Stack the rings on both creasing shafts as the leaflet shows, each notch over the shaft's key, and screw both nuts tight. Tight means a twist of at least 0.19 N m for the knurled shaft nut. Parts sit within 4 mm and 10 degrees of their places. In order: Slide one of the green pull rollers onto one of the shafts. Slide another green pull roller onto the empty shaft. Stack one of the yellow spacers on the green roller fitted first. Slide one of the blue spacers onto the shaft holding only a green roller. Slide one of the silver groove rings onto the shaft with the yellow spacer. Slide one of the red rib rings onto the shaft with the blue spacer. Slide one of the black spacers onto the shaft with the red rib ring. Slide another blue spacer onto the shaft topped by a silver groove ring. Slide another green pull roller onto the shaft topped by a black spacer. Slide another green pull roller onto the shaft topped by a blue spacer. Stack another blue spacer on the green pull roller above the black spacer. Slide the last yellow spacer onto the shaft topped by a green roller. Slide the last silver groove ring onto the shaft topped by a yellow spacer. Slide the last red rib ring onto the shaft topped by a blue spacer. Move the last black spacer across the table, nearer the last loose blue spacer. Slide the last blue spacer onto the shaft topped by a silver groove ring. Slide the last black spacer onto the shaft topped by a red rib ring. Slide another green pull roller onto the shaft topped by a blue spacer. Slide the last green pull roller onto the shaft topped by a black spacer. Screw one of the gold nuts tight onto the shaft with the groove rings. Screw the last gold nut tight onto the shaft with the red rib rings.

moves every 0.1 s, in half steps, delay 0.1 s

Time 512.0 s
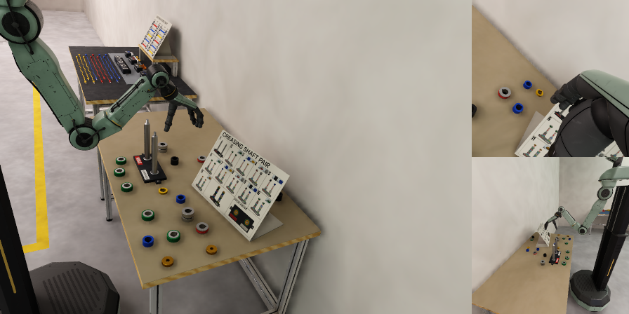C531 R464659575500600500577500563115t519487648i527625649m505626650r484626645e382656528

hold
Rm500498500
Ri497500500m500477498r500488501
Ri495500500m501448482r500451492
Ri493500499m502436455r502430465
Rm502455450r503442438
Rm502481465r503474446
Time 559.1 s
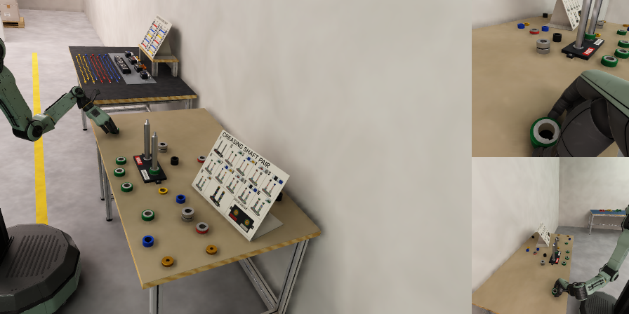C531 R357731683538585536569500427029t520522649i519588650m508552590r487548580e287700600

Rt501520496i503481496m500499496r500500496
Rt501523495i503478495m500500496
Rt501524495i503477494m500500496r500500497
R500498500i503477494m500500496r500500497
R500480500m500500496r500500497
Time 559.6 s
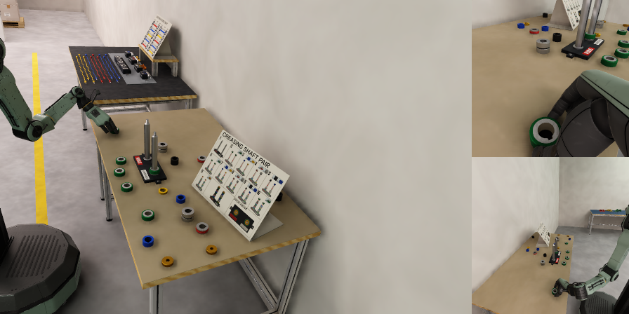C531 R357731682538585536569500427026t520524649i519586650m508552583r487548574e287700600

R502456496m500500496r500501497
R514436479500498500500m500500496r500501497
R526426459500494500500
R537426433500492500500m500501497r500501497
R543432416500492498500
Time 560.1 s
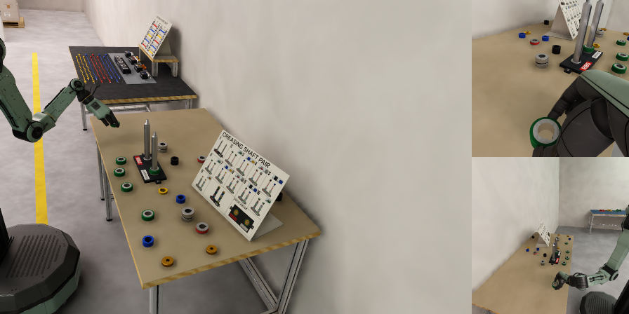C531 R362715674536586537572500430026t520524649i519586650m508552578r487550570e288701597

R540436408500490498500
R534436405500490500500m500501499r500502498
R532436405500490500500
R534438407498490500500
R543442412498488500500
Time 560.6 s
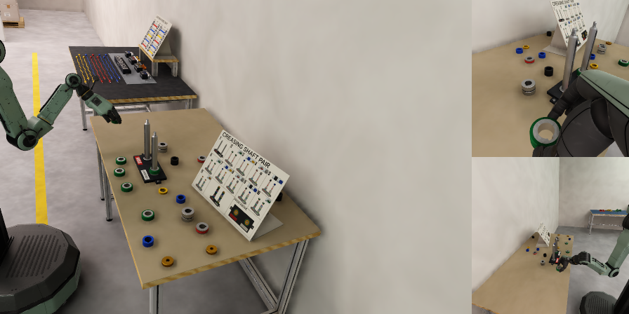C531 R372697648531586541579501438027t519524649i519586650m508554576r487552567e289703585

R552446421498488500500
R560450426498488498500
R564452428500486498500
R564454430500486500500
R565454432500486500500
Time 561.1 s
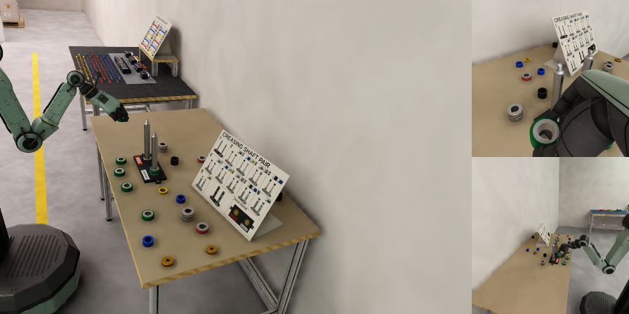C531 R388683627525586545587501450027t519524649i519586650m508554576r487552567e299702583

R569456433500486498500
R571456433500486498500
R571456433500486498500
R571460439500486498500
R564466448500488500500
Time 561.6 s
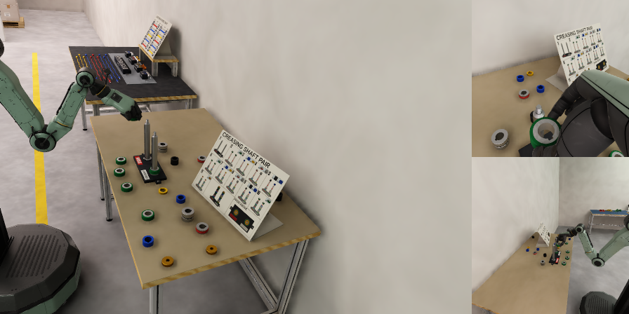C531 R407671609518585549593501464027t519524649i519586650m508554576r487552567e320696579

R550476465500492500500
R536488484500494498500
R519496496
hold
hold
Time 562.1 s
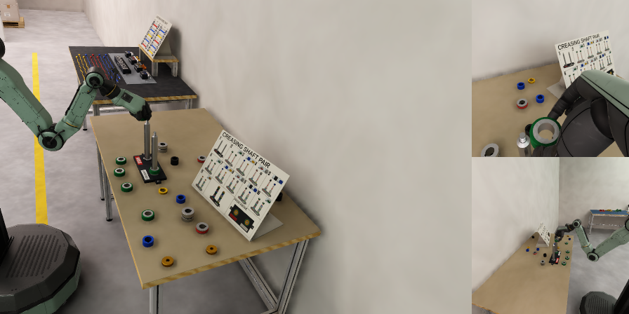C531 R415668604516585550595500469027t519524649i519586650m508554576r487552567e328692576

hold
hold
R508506523
R514512544
R515516548498502500500
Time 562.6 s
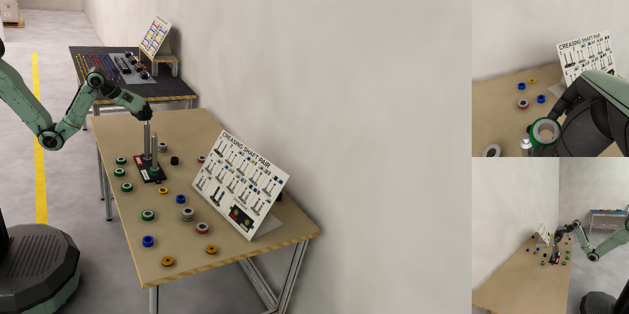C531 R417669609516585550595500468027t519524649i519586650m508554576r487552567e327692578

R512518539
R508520523
R503522506
R500522500
R500522500
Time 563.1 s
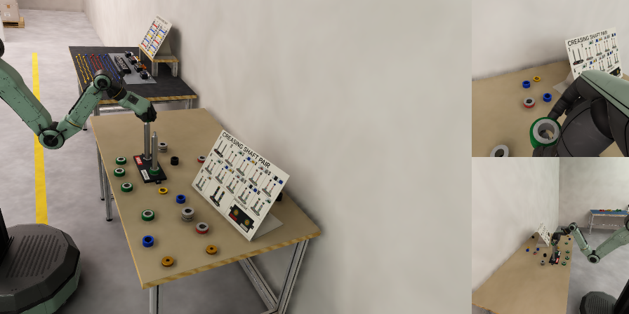C531 R419675614517586549595500468027t519524649i519586650m508554576r487552567e324693580

R500522500
R500520500
R500518500
R498520500
R498526500
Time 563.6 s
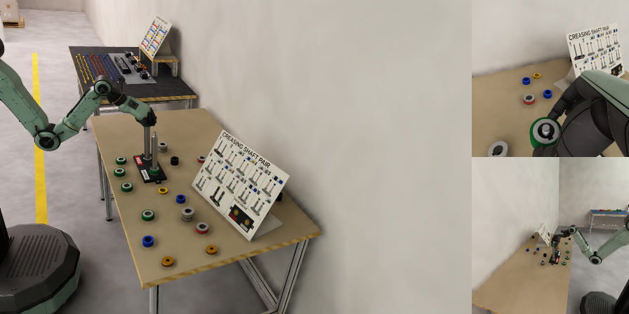C531 R419681615517586549595500468027t519524649i519586650m508554576r487552567e320695579

R500534500
R500546500
R500558498
R500570498
R498578500
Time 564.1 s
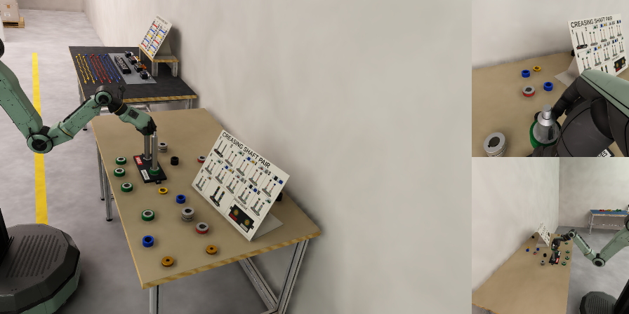C531 R419695615516586549595500468027t519524649i519586650m508554576r487552567e312699577

R498580500
R498580498
R500580498
R500578498
R498568498
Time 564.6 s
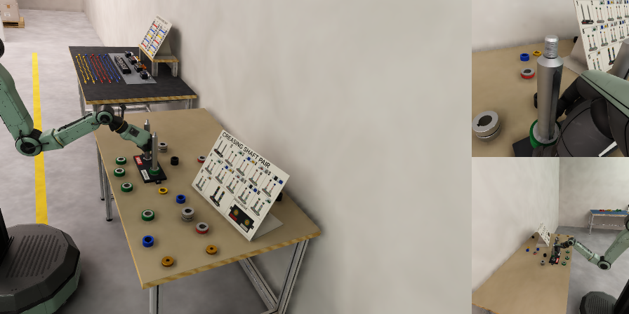C531 R419717614516586549595500468027t520524649i519586650m508554576r487552567e301702575

R498552498
R498534498
R500520498
hold
hold
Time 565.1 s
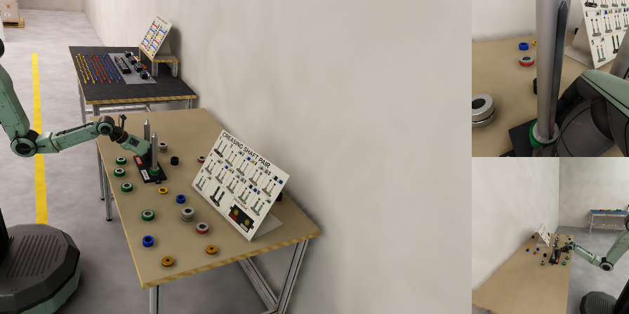C531 R419726614517585549595500468027t520524649i519586650m508554576r487552567e298702575

hold
Rt500521496i503482496
Rt500517497i502486498m500500501
Rt499501502i500504503m500499504r500499502
Rt500484503i500524502m500500507r500498506
R500502500t499469500i499532499m500500507r500497509
Rt501472498i500531496m500500507r500500508
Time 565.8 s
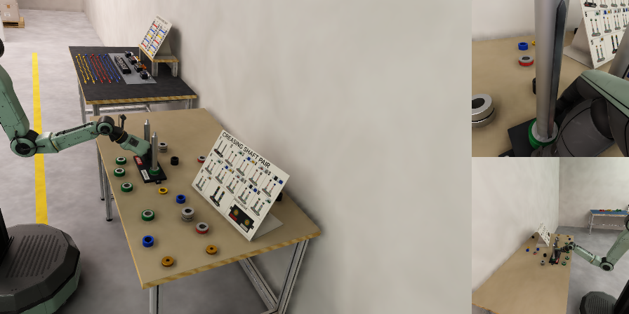C531 R419726614517586549595500468054t519508652i519608652m508554582r487550573e298702574

Rt500479496m500500506r500499506
Rm500499505r500499504
hold
Rt500499500i500499500
R495494487t500504501i500496501
